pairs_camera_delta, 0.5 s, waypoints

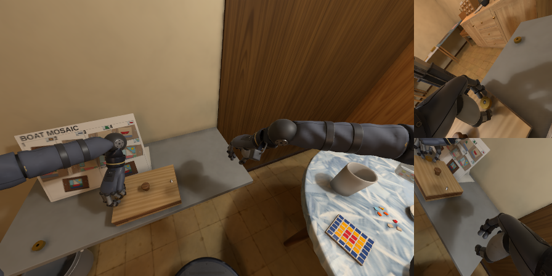R 121 85 557, 0 73 68, -72 -47 51, 21, tips 15 29 124, 24 64 125, 6 64 125, -10 40 66, -22 39 60. L -355 230 559, 1 74 68, 9 -68 73, 34, tips 16 -23 124, 24 -72 125, 6 -71 125, -10 -41 60, -21 -41 54. Base. Camera 615, 0 -73 -68

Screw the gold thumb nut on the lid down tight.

R: position x=+0 y=+0 z=+0 rotation rx=-0.1 ry=-0.7 rz=-0.4 grip=+1 thumb thumb_x=+0 thumb_y=+0 thumb_z=+0 index index_x=+0 index_y=+0 index_z=+0 middle middle_x=+0 middle_y=+1 middle_z=+0 ring ring_x=+0 ring_y=+0 ring_z=-1 little little_x=+0 little_y=+0 little_z=+0 | L: position x=+1 y=+0 z=+0 rotation rx=-0.1 ry=-29.2 rz=-26.1 grip=+1 thumb thumb_x=+0 thumb_y=+0 thumb_z=+0 index index_x=+0 index_y=+0 index_z=+0 middle middle_x=+0 middle_y=+0 middle_z=+0 ring ring_x=+0 ring_y=+2 ring_z=+5 little little_x=+0 little_y=+1 little_z=+4 | base forward=+0 left=+0 turn_left=+0.0
